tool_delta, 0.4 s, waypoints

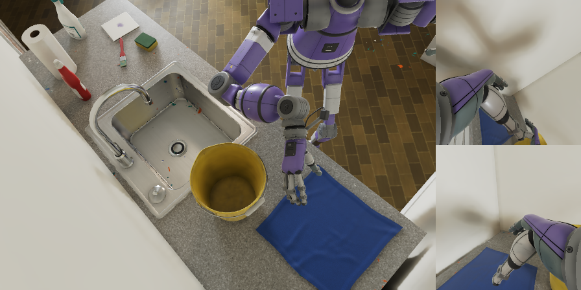R 159 830 286, 41 73 -55, -53 -29 -79, 96, tips 15 -12 123, 21 106 124, 4 106 125, -13 107 122. L 465 610 476, -88 22 -43, -47 -17 87, 96, tips 15 12 123, 21 -106 124, 4 -106 125, -13 -107 122. Camera 1047, -10 88 46, 99 12 0

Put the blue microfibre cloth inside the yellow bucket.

R470474662529472500500t500500500 L500500500500500500500
